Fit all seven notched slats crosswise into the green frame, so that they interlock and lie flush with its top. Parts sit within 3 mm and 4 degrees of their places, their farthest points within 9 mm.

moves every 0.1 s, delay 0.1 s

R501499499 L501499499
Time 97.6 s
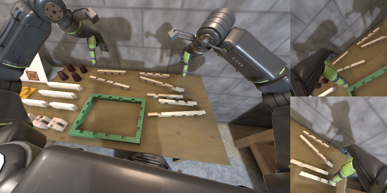C553 R547574350500600499518501598096t515488623i521606624m504606625r487607622l472604602e603556290 L448563357500600500482500402096t515512623i521394624m504394625r487393622l472396602e389554298

R501496499 L501496499
R501490499e500491500 L501490499e501491501
R500482498e500483500 L501481498e500482500
R500475498e500477500 L501474498e501477501
R501472499e499475501 L501472498e502476502
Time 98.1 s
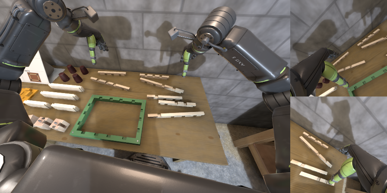C553 R547574350500600499518501598096t515488623i521606624m504606625r487607622l472604602e603556290 L448562357500600500483500402096t515512623i521394624m504394625r487393622l472396602e389554298

R501474499e499477501 L501474499e502478502
R501479499e500481500 L501479499e501481501
R501479499e500480500 L501479499e500480500
R501480499e501480500 L501480498e500478498
R501486498e501484499 L501486498e498483498
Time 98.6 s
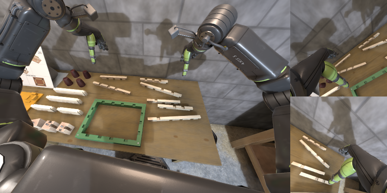C553 R547573350500600499518501598096t515488623i521606624m504606625r487607622l472604602e603555290 L448561357500600500483500402096t515512623i521394624m504394625r487393622l472396602e389554298

L501494498
hold
hold
hold
hold
B500501502
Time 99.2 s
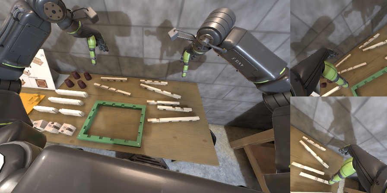C553 R547574350500600499518501598096t515488623i521606624m504606625r487607622l472604602e604556289 L448563356500600499483500402096t515512623i521394624m504394625r487393622l472396602e389554297

B501504509
B501510522
B502516537
B503522550
B503527560
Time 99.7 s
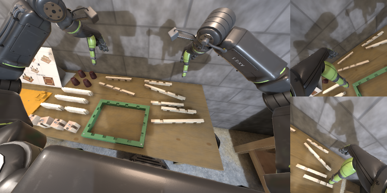C552 R547574350499600499518501598096t515488623i521606624m504606625r487607622l472604602e599556292 L447562357500600500483500402096t515512623i521394624m504394625r487393622l472396602e385554296

B503530567
B503532572
B503533575
B503533575
B503532571
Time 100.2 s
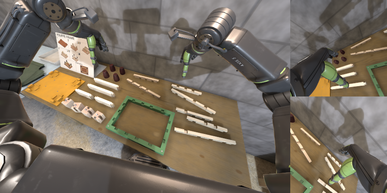C553 R547574349500600499518501598096t515488623i521606624m504606625r487607622l472604602e600556292 L448563356500600499483500402096t515512623i521394624m504394625r487393622l472396602e385554294

B503529565
B503525556
B502520545
B501514532
R503499498 L503498498 B501507518
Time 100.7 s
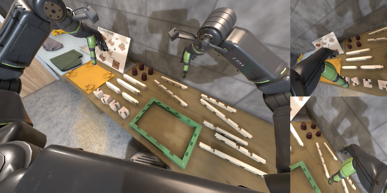C553 R548574349500600499518501598096t515488623i521606624m504606625r487607622l472604602e605556289 L448563356501600499483500402096t515512623i521394624m504394625r487393622l472396602e390554297

hold
hold
hold
hold
hold
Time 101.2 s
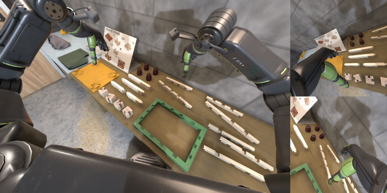C553 R547574350500600499518501598096t515488623i521606624m504606625r487607622l472604602e603556289 L448562357500600500482500402096t515512623i521394624m504394625r487393622l472396602e388554298

hold
hold
hold
hold
hold
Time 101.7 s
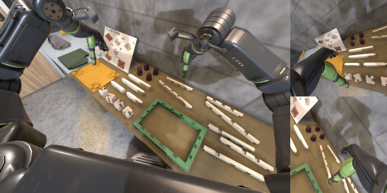C553 R547574350500600499518501598096t515488623i521606624m504606625r487607622l472604602e604556289 L448563357500600499483500402096t515512623i521394624m504394625r487393622l472396602e389554297

Ri501500500r500494501l500499500
Ri502500500m501500500r500467498l502482507
Rm502500500r502438474l505451500
Ri502500500m502500500r502444453l507437475
Rr503467451l505454453
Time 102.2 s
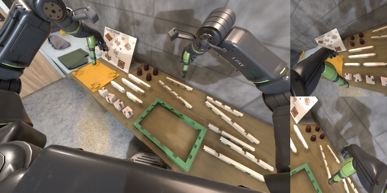C553 R547574350500600499518501598096t515488623i523605624m505606625r487557610l474571608e604556289 L448562357500600500482500402096t515512623i521394624m504394625r487393622l472396602e389554297

Rr502492471l503482460
Rl500499479
Rl501500496
R506500498500501500500t500510501i500486501m500489500r500501496l501501496
R517502498501503500500t500512501i500485501m500488500
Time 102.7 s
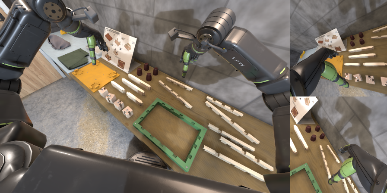C553 R547574350500600499518501598096t515488623i524605624m506606625r490539570l479538562e604556289 L448562357500600500483500402096t515512623i521394624m504394625r487393622l472396602e389554297

R530506497501505500500t500513501i500487500m500488500
R539511496501506500500t500512500i500489500m500488500
R545514496501508500500t500513500i500488500m500488500r500500499
R548516496502508500500t500512500i500488500m500488500
R548518496502508499500t500512500i500489500m500488500
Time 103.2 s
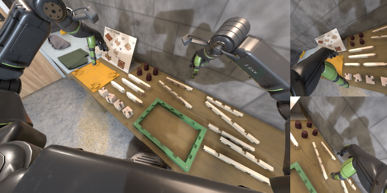C553 R565580349500600501529499596060t515508624i524582626m506586625r490540566l479539559e616560278 L448562357500600500482500402096t515512623i521394624m504394625r487393622l472396602e389554297

R548519496502509499500t500511500i500489500m500488500
R548520496501509499500t500510500i500495500m500489500
R548522496501508500500t500507500i500496500m500495500
R547523496502508500500t500503500m500496500
R546524496502508499500i500498500
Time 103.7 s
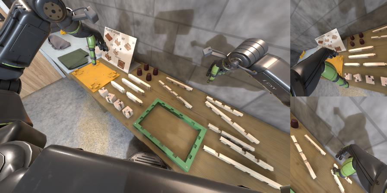C553 R589590348501600503542496591034t515522624i524571626m506571625r490540566l479539559e624563266 L448562357500600500483500402096t515512623i521394624m504394625r487393622l472396602e389554298

R546525496501508499500t501510498i499493499m500493498r500500498l500500499
R544527496501508499500t500501500i500499500m501500500r499500500l500500501
R542530497502508499500i500501500m500501500l500500501
R540532497502507499500m500503501r500500501l500500501
R537535497501506499500
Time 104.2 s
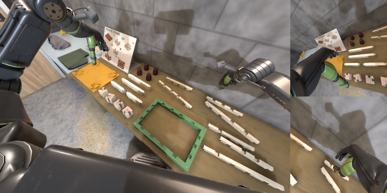C552 R615607346503600506556493583028t515525624i524568625m506569625r490540566l479539560e630567251 L447562357500600500483500402096t515512623i521394624m504394625r487393622l472396602e389554298

R533538497501506499500
R527540497501505499500
R519538498501504499500
R511534499
R505527499501501500500
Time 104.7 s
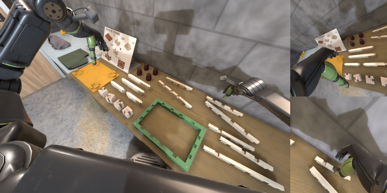C552 R629625346505600506563492577030t515524624i524569625m506569625r490540566l479539560e630572249 L447562357500600500483500402096t515512623i521394624m504394625r487393622l472396602e388554298

R502518498
R500507499
hold
hold
hold
hold
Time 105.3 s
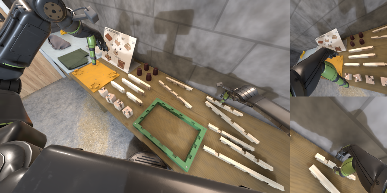C552 R631634346505600507563491577030t515524624i524569625m506569625r490540566l479539560e629575249 L447562357500600500483500402096t515512623i521394624m504394625r487393622l472396602e389554298

R499498499
R499497499
hold
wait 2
R502504500
R503509501
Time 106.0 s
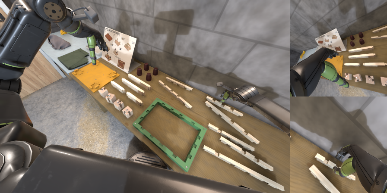C552 R631634346505600507563491577030t515524624i524569625m506569625r490540566l479539560e629575249 L447562357500600500483500402096t515512623i521394624m504394625r487393622l472396602e389554298

R503513502
R502515502500501500500
R501515501
R500514500
R500511499
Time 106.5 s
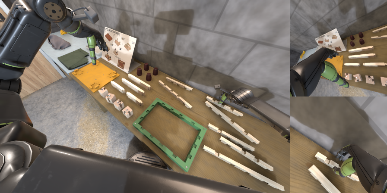C553 R632642347505600507564491576030t515524624i524569625m506569625r490540566l479539560e627578251 L447562357500600500483500402096t515512623i521394624m504394625r487393622l472396602e389554298

R500510499
R500508499
R499505499
R500502499
hold
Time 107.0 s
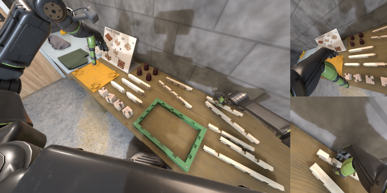C552 R632646347505600507564491576030t515524624i524569625m506569625r490540566l479539560e626580251 L448562357500600500482500402096t515512623i521394624m504394625r487393622l472396602e389554298

hold
hold
Rt501511500i497492500m498492500
hold
hold
Ri500497500
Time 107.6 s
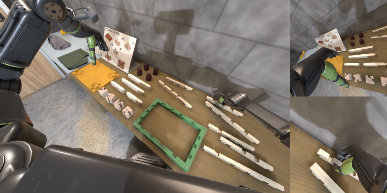C552 R632647347505600507564491576016t516532625i521563626m504563626r490540566l479539560e626580251 L447562357500600500483500402096t515512623i521394624m504394625r487393622l472396602e389554298

Rt500506499i500496499m500496499
Rt500508499i500494499m500494499
Rt500511497i500493498m500493498
Rt500513496i500492498m500493497
Rt500515495i499492497
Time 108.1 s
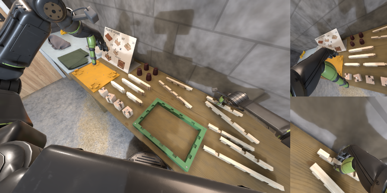C552 R632646347505600507564491576014t516533625i521561626m504561626r490540566l479539560e626580251 L447562357500600500483500402096t515512623i521394624m504394625r487393622l472396602e389554298

Rt500516495i499491497m500493496
hold
hold
hold
R499494499
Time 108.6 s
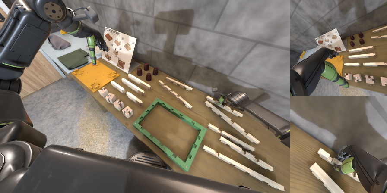C552 R632646347505600507564491576013t515533625i521561625m503561625r490540566l479539560e626580251 L448562357500600500483500402096t515512623i521394624m504394625r487393622l472396602e389554298

R499487499
R498478497
R496473494
R495474493
R496479494
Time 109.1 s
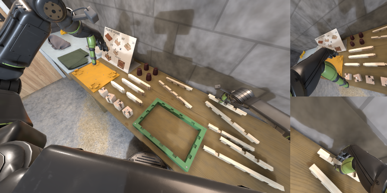C553 R631638345505600507564491576013t515533625i521561625m503561625r490540566l479539560e628577249 L448562357500600500482500402096t515512623i521394624m504394625r487393622l472396602e388554298

R497488496
hold
hold
hold
R492490497500496500500
R481482494500492500500
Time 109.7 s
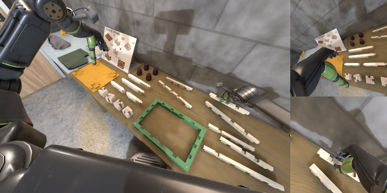C553 R630633344505600507564491577013t515533625i521561625m503561625r490540566l479539560e629574247 L447562357500600499483500402096t515512623i521394624m504394625r487393622l472396602e389554298

R468482491500488500500
R457489488500484500500
R451495487500481500500
R450498486500480500500
R450499486500481500500
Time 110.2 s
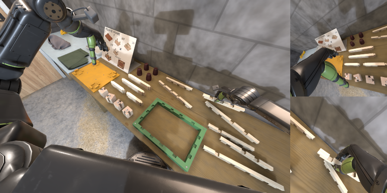C552 R610627339503600508540491591013t515533625i521561625m503561625r490540566l479539560e631572243 L447562357500600500483500402096t515512623i521394624m504394625r487393622l472396602e389554298

R449500486500481500500
R449500486500480500500
R450499486499480500500
R450498487500480500500
R449498487500480501500
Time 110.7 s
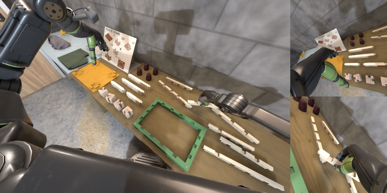C552 R583628332501600509505491599013t515533625i521561625m503561625r490540566l479539560e630574245 L448562357500600500483500402096t515512623i521394624m504394625r487393622l472396602e389554298

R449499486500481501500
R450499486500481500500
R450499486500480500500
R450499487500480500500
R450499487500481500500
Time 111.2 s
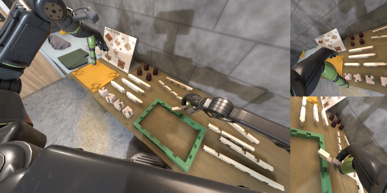C552 R558627326498600509473491596013t515533625i521561625m503561625r490540566l479539560e627578251 L448562357500600500483500402096t515512623i521394624m504394625r487393622l472396602e389554298

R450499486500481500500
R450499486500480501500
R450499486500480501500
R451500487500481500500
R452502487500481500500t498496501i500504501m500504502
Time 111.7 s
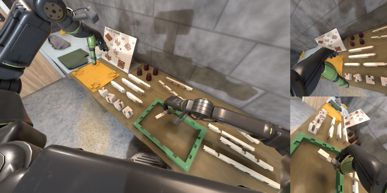C552 R528628318494600507437491577000t515544622i521555624m504555622r490540566l479539560e616584268 L448562357500600500483500402096t515512623i521394624m504394625r487393622l472396602e389554298

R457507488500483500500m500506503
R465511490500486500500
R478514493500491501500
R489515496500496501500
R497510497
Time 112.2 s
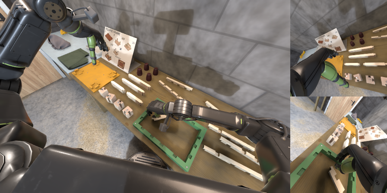C553 R510633313493600505420491560009t513536624i521561625m504560625r490540566l479539560e607589275 L448563357500600499483500402096t515512623i521394624m504394625r487393622l472396602e389554298

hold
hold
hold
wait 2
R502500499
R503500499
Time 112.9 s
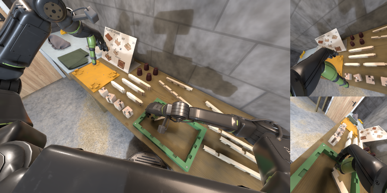C553 R510635313493600505420491559009t513536624i521561625m504560625r490540566l479539560e606590275 L448562357500600500482500402096t515512623i521394624m504394625r487393622l472396602e389554298

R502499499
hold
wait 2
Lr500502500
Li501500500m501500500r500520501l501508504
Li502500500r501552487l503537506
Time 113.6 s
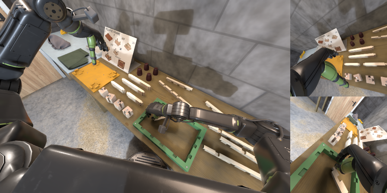C553 R510635313493600505420491560009t513536624i521561625m504560625r490540566l479539560e606590275 L448563357500600500483500402096t515512623i521394624m504394625r487393622l472396602e389554298

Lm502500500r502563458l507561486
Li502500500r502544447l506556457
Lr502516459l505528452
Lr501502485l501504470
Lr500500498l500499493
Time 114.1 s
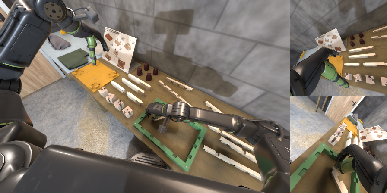C553 R510635313493600505420491559009t513536624i521561625m504560625r490540566l479539560e606590275 L448562357500600500483500402096t515512623i524395624m506394625r490460572l479462570e389554298

R501498499t502492500i503505500m502505500 Lr500500498l500500498
R506492500502504500500t502483500i503513500m503514500 Lr500500498l500500498
R511486501503510499500m502513500 Lr500500498l500500498
R517487501504518497500i501509500 Lr500500498
R523492502505524496500
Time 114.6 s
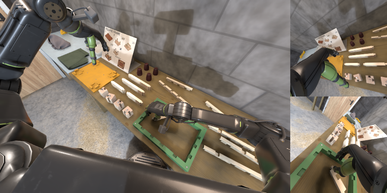C553 R513631314494599508426490567036t515521624i524572625m506573625r490540566l479539560e608590273 L448562357500600499483500402096t515512623i524395624m506394625r490460568l479461560e389554298

R526496504506527496500t500499500
R525498504506527495500e496507499
R520499504505523495500e497478520
R517500503503519495500e498450537
R517502504502517495500e494451535
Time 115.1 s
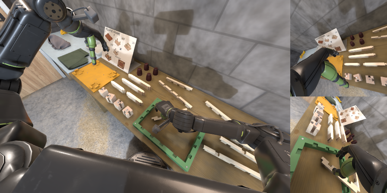C552 R525630316508598517462487592040t515519624i524574625m506574625r490540566l479539560e607583279 L448562357500600500483500402096t515512623i524395624m506394625r490460566l479461560e389554298

R514505502502514496500e492468524
R509505501501509498500e492482514
R504502499500504499500e496492507
hold
hold
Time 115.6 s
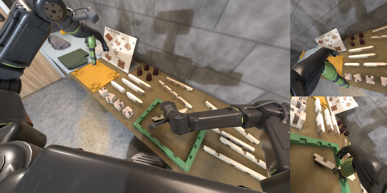C553 R531632317516597517478487597040t515519624i524574625m506574625r490540566l479539560e604574285 L448562357500600500483500402096t515512623i524395624m506394625r490460566l479461560e389554298

hold
hold
R500505500e497492505
R500511501500499500500e493482511
R500516501e486471518
R500519500e478464523
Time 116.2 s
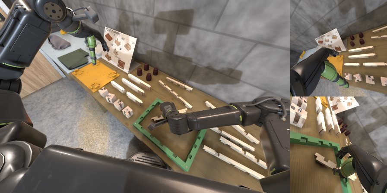C552 R530635318516597517477487596040t515519624i524574625m506574625r490540566l479539560e601567290 L448562357500600500482500402096t515512623i524395624m506394625r490460566l479461560e389554298

R500517501e471465523
R501515500e471471519
R502511499e475477514
R501507499e483485509
R501503499e490492505
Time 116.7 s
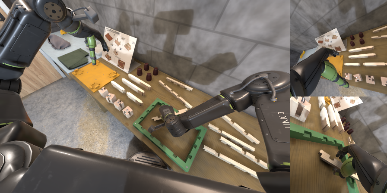C553 R530644318516597517477487596040t515519624i524574625m506574625r490540566l479539560e588553299 L448563357500600500483500402096t515512623i524395624m506394625r490460566l479461560e389554298

hold
hold
hold
Rt501508500i497493500m498493500
Rt501513500i497492500m498490500
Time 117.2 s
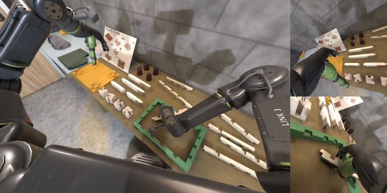C553 R530644318516597517477487596038t515521624i523573625m506573625r490540566l479539560e587552299 L448562357500600500482500402096t515512623i524395624m506394625r490460566l479461560e389554298

Ri498492500m498490500
Ri500494500
Rt500505500m500496500
Rt500507499i500494500m500495499
Rt500510498i499493499m500494498
Rt501513497i499491498m501493497
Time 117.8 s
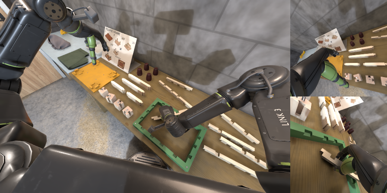C553 R530644318516597517477487596020t516530625i521565626m504565626r490540566l479539560e587552299 L448562357500600500483500402096t515512623i524395624m506394625r490460566l479461560e389554298

Rt501515496i499490497m501493497
Rt501518495i499489497m501493497
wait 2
R501494499
R501488499
R501479499
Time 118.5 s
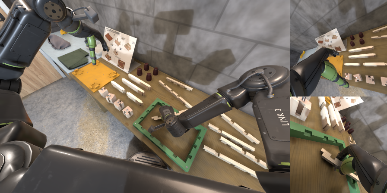C553 R530643318516597517477487596019t516530625i520564626m504564625r490540566l479539560e587551299 L448562357500600499483500402096t515512623i524395624m506394625r490460566l479461560e389554298

R500474499
R500474499
R501479499
R501488499
hold
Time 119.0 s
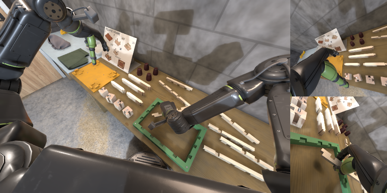C553 R530632318516597517477487596019t516530625i520564626m504564625r490540566l479539560e589542297 L448562357500600500482500402096t515512623i524395624m506394625r490460566l479461560e389554298

hold
R501488499500499500500 L510500501494498496500t500495501i500507501m500506500
R500476501500498499500 L519502503488495491500t500488501i500515501m500512500
R496470508500491496500 L528506505482492488500t500488501i500514501m500512500
R492471514500483493500e503470491 L533510506479491486500t500487500i500511500m500512500
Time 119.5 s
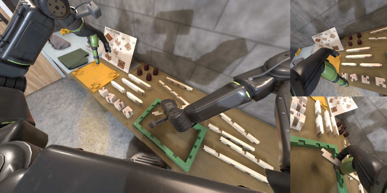C552 R530625319517597517474487596019t516530625i520564626m504564625r490540566l479539560e590534295 L453563358510599488487489401085t515504624i524406626m506402625r490460566l479461560e395555304

R489477520499476491500e508480490 L536514506476490484500t500488500i500511500m500512500
R487485522499473490500e508492493 L537516506475490483500t500487500i500511500m500512500
R487491523499473490500e505499497 L538517506475489482500t500487500i500511500m500512500
R487495522499474491500e500499500 L538519506476489482500t500490500i500505500m500506500
R489497521500476492500e497502502 L538522505476489483500t500497500i500504500m500505500
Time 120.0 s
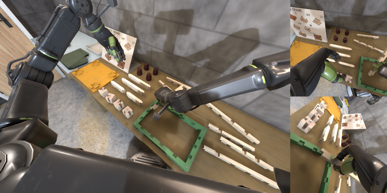C553 R523617331524594525434497575019t516530625i520564626m504564625r490540566l479539560e592529292 L474571360544576452495449414050t515486624i524422626m506420625r490460566l479461560e408561313

R490498518500478492500e493498503 L538525504475490483500t500498500m500504500
R493499513500483494500e489493503 L538528504475490482500t500494499i500506499m500505499r500500499l500500499
R495499509500487496500e489491502 L538532504475489482500t500498500i500501500m500502500l501500500
R498499504500493497500 L537537503476489483500t500490499i499505499m500505499r500499498l500500499
L536542502478490484500t500502500i500498500m500499500r500499500l500500501
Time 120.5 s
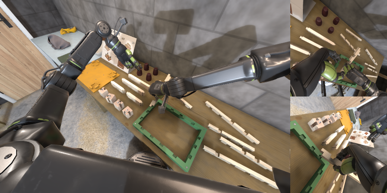C553 R519616339525592532414506551019t516530625i520564626m504564625r490540566l479539560e588526293 L493584363571535438488420441038t515480624i524427625m506425625r490460566l479461559e418573315

R501499499 L531547502481492487500r500500501
L524549501485493490500
L515544500491495494500
L509537498496498497500
L512520492499499499500
